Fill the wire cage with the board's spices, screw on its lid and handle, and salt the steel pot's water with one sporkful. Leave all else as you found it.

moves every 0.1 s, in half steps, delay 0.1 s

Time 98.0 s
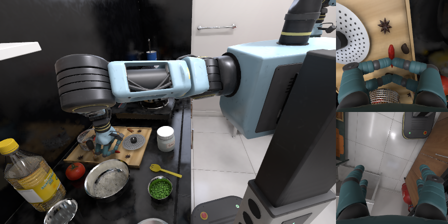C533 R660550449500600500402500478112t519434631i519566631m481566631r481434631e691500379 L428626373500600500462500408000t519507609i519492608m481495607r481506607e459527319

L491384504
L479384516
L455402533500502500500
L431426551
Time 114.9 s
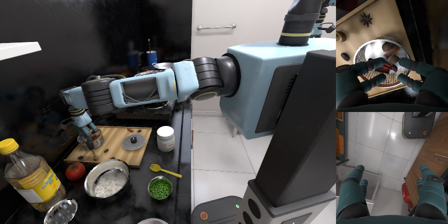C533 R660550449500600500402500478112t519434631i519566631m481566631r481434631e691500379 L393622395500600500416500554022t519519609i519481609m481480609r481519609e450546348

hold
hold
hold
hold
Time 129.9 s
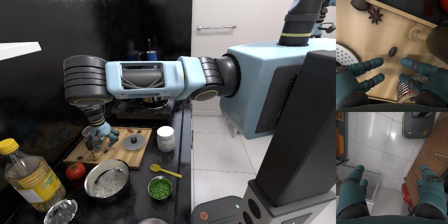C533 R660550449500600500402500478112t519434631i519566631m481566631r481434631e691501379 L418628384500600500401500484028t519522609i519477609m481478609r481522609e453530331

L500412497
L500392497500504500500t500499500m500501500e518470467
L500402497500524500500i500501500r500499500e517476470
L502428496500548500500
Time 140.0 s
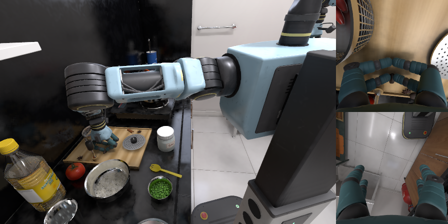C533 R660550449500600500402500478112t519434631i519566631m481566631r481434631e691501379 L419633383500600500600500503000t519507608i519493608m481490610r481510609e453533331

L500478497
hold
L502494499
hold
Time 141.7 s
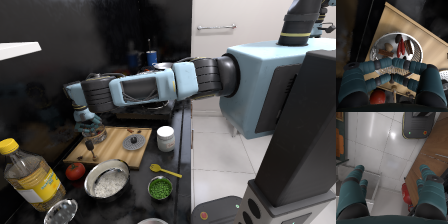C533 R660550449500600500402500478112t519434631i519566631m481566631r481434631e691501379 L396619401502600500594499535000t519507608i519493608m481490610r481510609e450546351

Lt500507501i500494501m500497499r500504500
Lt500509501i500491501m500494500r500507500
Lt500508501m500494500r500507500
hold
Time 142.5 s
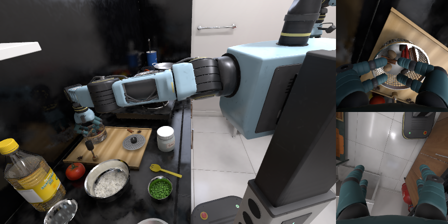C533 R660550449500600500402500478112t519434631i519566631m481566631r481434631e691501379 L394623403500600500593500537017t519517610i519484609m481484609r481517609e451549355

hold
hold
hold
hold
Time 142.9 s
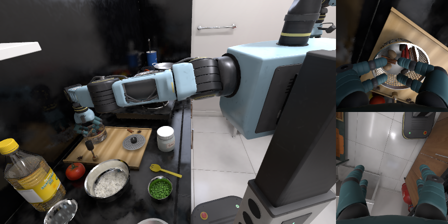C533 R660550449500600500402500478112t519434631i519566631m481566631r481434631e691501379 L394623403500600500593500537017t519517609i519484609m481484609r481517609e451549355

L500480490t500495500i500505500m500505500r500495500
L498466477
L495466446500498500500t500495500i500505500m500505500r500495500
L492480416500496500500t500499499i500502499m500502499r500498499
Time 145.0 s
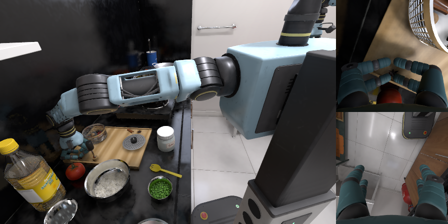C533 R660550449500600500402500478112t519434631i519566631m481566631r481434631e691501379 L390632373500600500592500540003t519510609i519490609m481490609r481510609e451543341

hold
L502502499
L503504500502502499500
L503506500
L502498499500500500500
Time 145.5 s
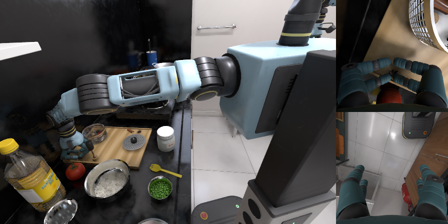C533 R660550449500600500402500478112t519434631i519566631m481566631r481434631e691501379 L390633373500600500592500540003t519510609i519490609m481491609r481510609e451543341

Lm500499501
hold
hold
hold
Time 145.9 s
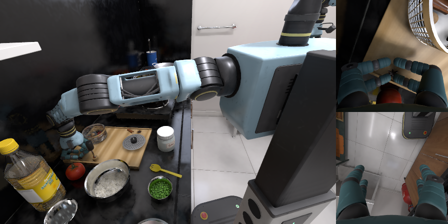C533 R660550449500600500402500478112t519434631i519566631m481566631r481434631e691501379 L390633373500600500592500540003t519510609i519490609m481490609r481510609e451543341

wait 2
L502500499502500499500m500499501
L503500500
L509500506
L516500511
L521500514
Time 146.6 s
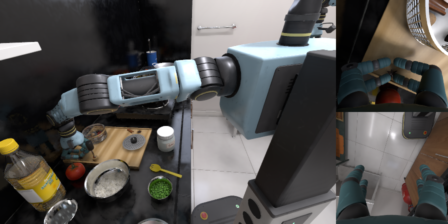C533 R660550449500600500402500478112t519434631i519566631m481566631r481434631e691501379 L391633374500600500592500540003t519510609i519490609m481490609r481510609e451543341

L521500514
L522500516
L522500516
L519500516m500498501
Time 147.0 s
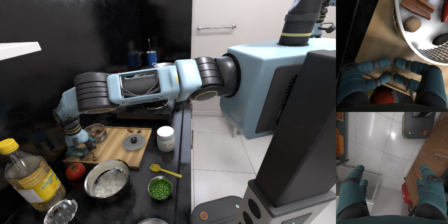C533 R660550449500600500402500478112t519434631i519566631m481566631r481434631e691501379 L395633377500600500592500540003t519510609i519490609m481490609r481510609e451541340

L518498514t500506500i500494500m500492501r500506500
L513482510t500515501i500484501m500483501r500515501
L508470504m500486500
L503472498
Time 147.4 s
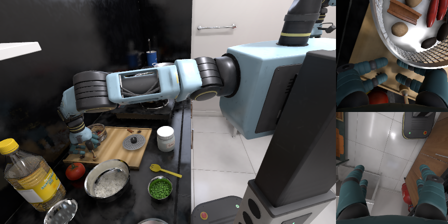C533 R660550449500600500402500478112t519434631i519566631m481566631r481434631e691501379 L397631380500600500592500540021t519519610i519482610m481480610r481518610e451540339

Lt500504500r500505500
Lm500499500
hold
hold
L497506492500514500500m500501500
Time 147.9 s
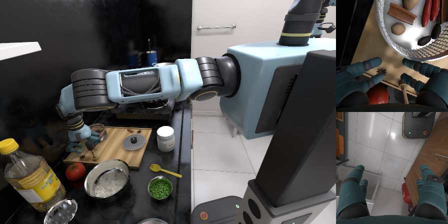C533 R660550449500600500402500478112t519434631i519566631m481566631r481434631e691501379 L398629380500600500592500540035t519526610i519474610m481475610r481525610e451538338

L490512487500526500500t500498499i500503499m500504499r500497499
L484516479500536500500t500499500i500501500m500501500r500500499
L482514479501540502500t500498499i500503499m500503499r500497499
L487514482501532502500t500501500i500499500m500499500r500501500
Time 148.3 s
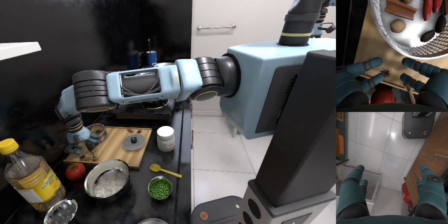C533 R660550449500600500402500478112t519434631i519566631m481566631r481434631e691501379 L396631378501600500596499528032t519524609i519476610m481477609r481524609e451540339

L492516489501520502500i500499500
L498512494t500501500i500499500
hold
L500500497
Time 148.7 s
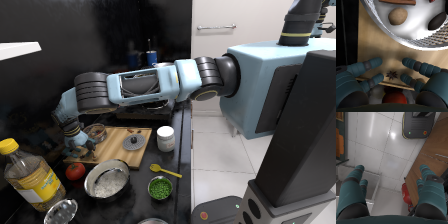C533 R660550449500600500402500478112t519434631i519566631m481566631r481434631e691501379 L394634376500600501599500512033t519525609i519475610m481476609r481525609e451541340

Lm500499500
Lt500495500i500505500m500505500r500495500
hold
Lt500495500i500505500m500505500
Lt500495500i500505500m500505500r500495500
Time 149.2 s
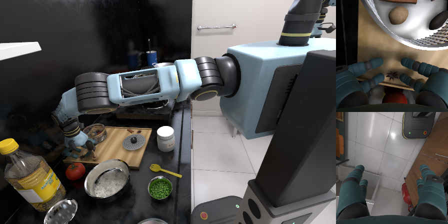C533 R660550449500600500402500478112t519434631i519566631m481566631r481434631e691501379 L394634375500600501599500512027t519522609i519478609m481479609r481522609e451542340

Lt500495500i500505500m500505500r500495500
Lt500495500i500505500m500505500r500495500
Lt500495500i500505500m500499500r500501500
Lt500495500i500505500m500499500r500501500
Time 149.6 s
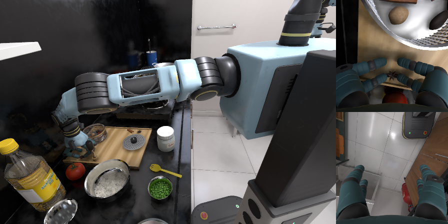C533 R660550449500600500402500478112t519434631i519566631m481566631r481434631e691501379 L394634375500600501599500513016t519516609i519484609m481483609r481518609e451542340

Lt500495500i500505500
Lt500495500i500505500
Lt500495500i500505500
Lt500495500i500505500
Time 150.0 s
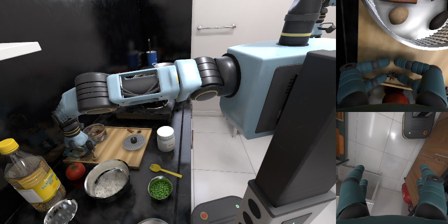C533 R660550449500600500402500478112t519434631i519566631m481566631r481434631e691501379 L394634375500600501599500513004t519510609i519489609m481482609r481518609e451542340

Lt500496500i500505500
Lt500500498i500501498m500503498r500497498
Lt500500498
Li500501498r500497499
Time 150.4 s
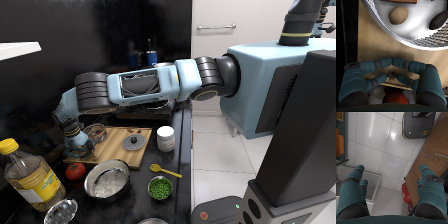C533 R660550449500600500402500478112t519434631i519566631m481566631r481434631e691501379 L394634375500600501599500513000t519506609i519493610m481483609r481518609e451542340

L502494499t500498500i500502499m500503500r500497500
L502486499t500497499i500504498m500505499r500495499
L502482499t500499500i500502499m500502500r500498500
L502486499i500502499
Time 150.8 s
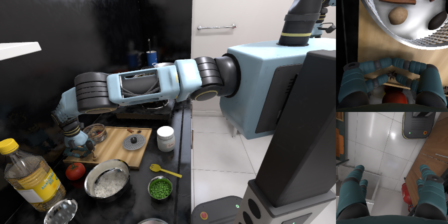C533 R660550449500600500402500478112t519434631i519566631m481566631r481434631e691501379 L394633375500600501599500512000t519506608i519493608m481486608r481515608e451541339

hold
hold
hold
L504486512
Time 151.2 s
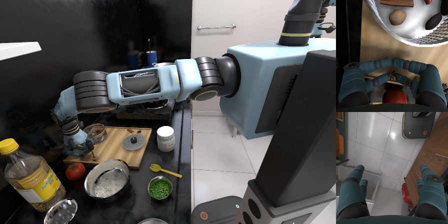C533 R660550449500600500402500478112t519434631i519566631m481566631r481434631e691501379 L394631375500600501599500513000t519506609i519493609m481486608r481515608e451540339

L505468524
L504440529500498500500
L504422532500492500500
L503434555500476500500
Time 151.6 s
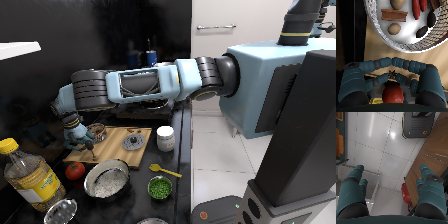C533 R660550449500600500402500478112t519434631i519566631m481566631r481434631e691501379 L394624380500600501599500513000t519506609i519493609m481486608r481515608e451539338

L503460585500462500500
L502486603499456498500
L501500602499458498500
L502516573500468500500
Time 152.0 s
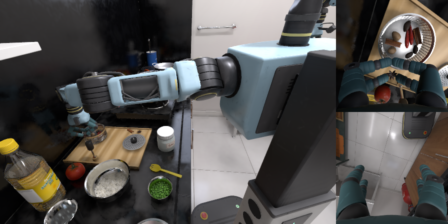C533 R660550449500600500402500478112t519434631i519566631m481566631r481434631e691501379 L394617395501600500594499535000t519506609i519493609m481486608r481515608e450543344

L503526540
L502520513t500503500i500498500m500499500r500501500
L503510500501498502500t500510501i500490501m500495501r500505501
Lt500511500i500486501m500492501r500507501
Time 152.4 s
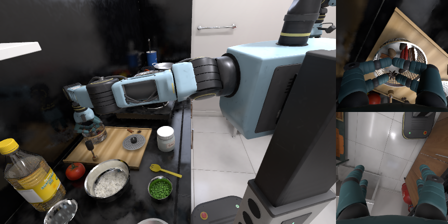C533 R660550449500600500402500478112t519434631i519566631m481566631r481434631e691501379 L394621403500600500589499545000t519508609i519492609m481486608r481515608e450549353

Lt500513500i500487500
Lt500508500
hold
hold
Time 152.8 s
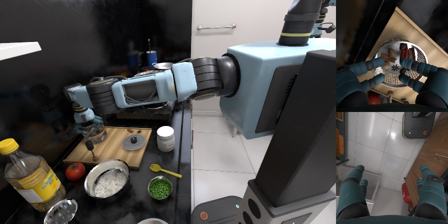C533 R660550449500600500402500478112t519434631i519566631m481566631r481434631e691501379 L394622403500600500589500546026t519521609i519479609m481478609r481521609e450549353

hold
hold
hold
hold
L502474499
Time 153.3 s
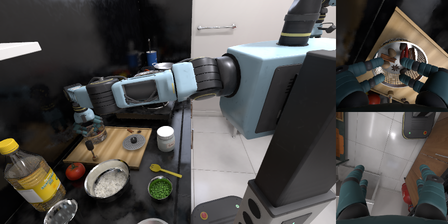C533 R660550449500600500402500478112t519434631i519566631m481566631r481434631e691501379 L394622402500600500589500546028t519522609i519478609m481478609r481522609e450549353

L502446499
L506412495500502500500
L513394488500504500500t500504501i500496501m500496501r500505501
L537400470502510499500t500516511i500483513m500483513r500518513
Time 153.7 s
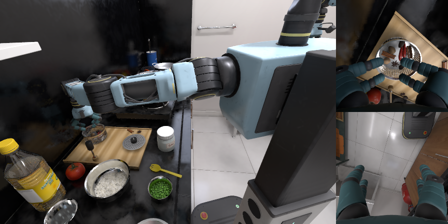C533 R660550449500600500402500478112t519434631i519566631m481566631r481434631e691501379 L394613403500600501589500545028t519522609i519478609m481478609r481522609e450546351

L566422448502516496500t500523520i500478521m500478521r500523521
L590456430502522493500t500521519e522428389
L603480421504526492500
L609496419503528490500i500493504m500493504r500506504
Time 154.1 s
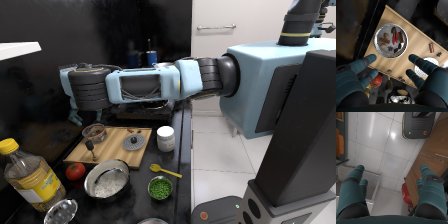C533 R660550449500600500402500478112t519434631i519566631m481566631r481434631e691500379 L404599395500600502593499537068t519544627i519459627m481459627r481542627e452534335

L611502418503528490500t500501501i500496502
L611502418503528490500
L606506418503526490500i500499501
L597530425504524492500e555474434
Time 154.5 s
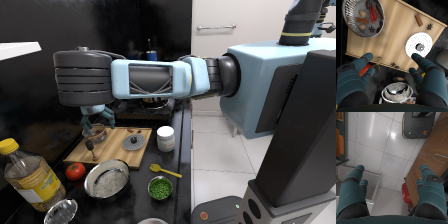C533 R660550449500600500402500478112t519434631i519566631m481566631r481434631e691500379 L424598381504600503598495520079t519548631i519452631m481452631r481548631e461523317

L583558438504520492500e541490452
L555590459502514493500
L527606480
L510596493
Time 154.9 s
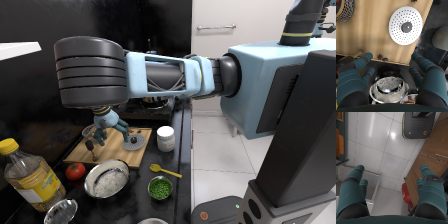C533 R660550449500600500402500478112t519434631i519566631m481566631r481434631e691500379 L439607369508600505599491507080t519548631i519452631m481452631r481548631e469519308

L503574498
L500540497
L502516499
hold
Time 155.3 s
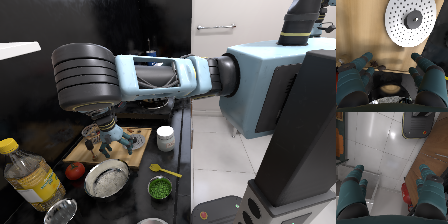C533 R660550449500600500402500478112t519434631i519566631m481566631r481434631e691501379 L440622369510599504599490506080t519548631i519452631m481452631r481548631e464522312

hold
hold
hold
hold
L502510499
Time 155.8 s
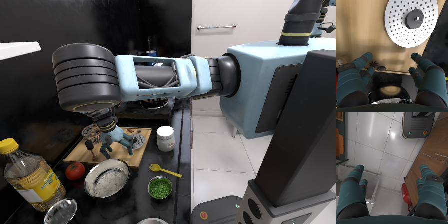C533 R660550449500600500402500478112t519434631i519566631m481566631r481434631e691501379 L440623369509599505599490506080t519548631i519452631m481452631r481548631e464523312

L503520500
L503518500
hold
hold
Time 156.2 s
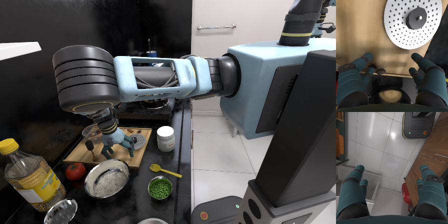C533 R660550449500600500402500478112t519434631i519566631m481566631r481434631e691501379 L440625369510599505599490506080t519548631i519452631m481452631r481548631e463523313

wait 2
L502502499
L502504499
L502508499
L502508499
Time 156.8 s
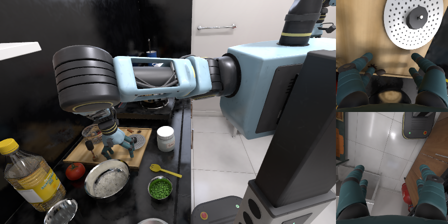C533 R660550449500600500402500478112t519434631i519566631m481566631r481434631e691501379 L440626369509599505599490506080t519548631i519452631m481452631r481548631e463523313

L502498499
hold
Lm500501501
hold
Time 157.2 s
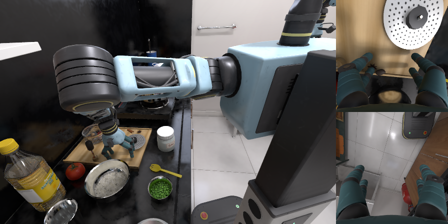C533 R660550449500600500402500478112t519434631i519566631m481566631r481434631e691501379 L441626369509599504599491506080t519548631i519452631m481452631r481548631e463523313

hold
hold
L501500502
L507502510
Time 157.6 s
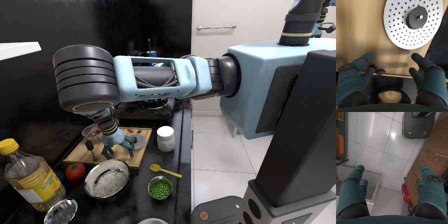C533 R660550449500600500402500478112t519434631i519566631m481566631r481434631e691501379 L441626369509599505599490506080t519548631i519452631m481452631r481548631e463523313

L515502516
L518502521
L521502524
L521502524m500501500
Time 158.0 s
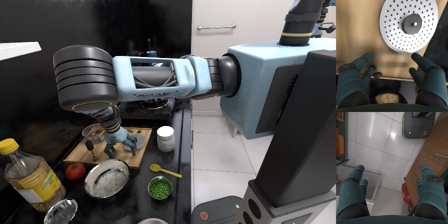C533 R660550449500600500402500478112t519434631i519566631m481566631r481434631e691500379 L443626372509600504599491506080t519548631i519452631m481451631r481548631e462524314

L520502523
L520502523
L517502520
L512500513m500501500
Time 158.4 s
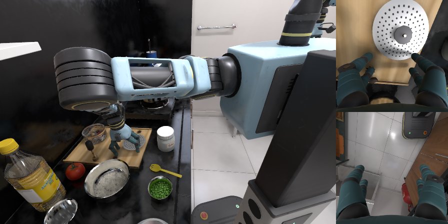C533 R660550449500600500402500478112t519434631i519566631m481566631r481434631e691500379 L446626376509600504599491506080t519548631i519452631m481451631r481548631e461524316

hold
hold
hold
L494490492500502500500t500498500i500502500m500502500r500497500
L485484486500504503500t500491492i500512487m500513487r500486486
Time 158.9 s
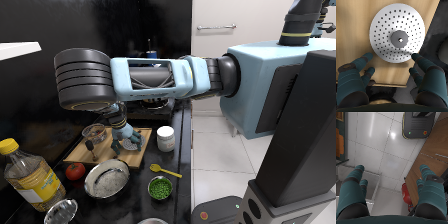C533 R660550449500600500402500478112t519434631i519566631m481566631r481434631e691501379 L447626378509599504599490506080t519548631i519452631m481452631r481548631e460525317

L473486478498508507500t500487486m500513486r500486485
L466492471496510508500t500483483i500517483m500516483r500484483
L462498466497510510500t500487486i500513487m500512487r500489488
L461500464497510510500t500491490i500510490m500510490r500491491
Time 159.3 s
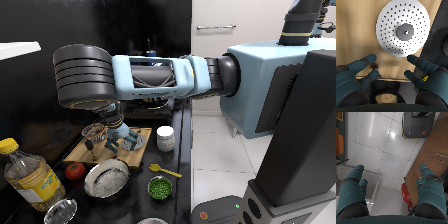C533 R660550449500600500402500478112t519434631i519566631m481566631r481434631e691500379 L443624374507600503600493502053t519534619i519465620m481466619r481533618e462523316

L463506467497510510500t500500499i500501499m500502499r500497498
L471512474496508508500t500497499i500505498m500505498r500494498
L484520485t500499500i500500499m500500499r500500499
L492526493t500496497i500504497m500504497r500497498
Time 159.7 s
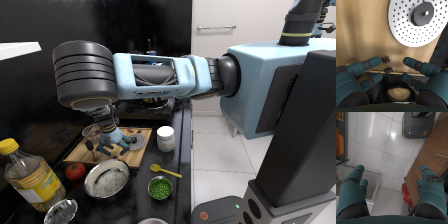C533 R660550449500600500402500478112t519434631i519566631m481566631r481434631e691501379 L436625368501600501600499496038t519527612i519473612m481474612r481525611e463522315

L499520498t500496497i500506497m500505497r500495497
Lt500500499i500500499m500500499r500500499
Lr500502500
hold
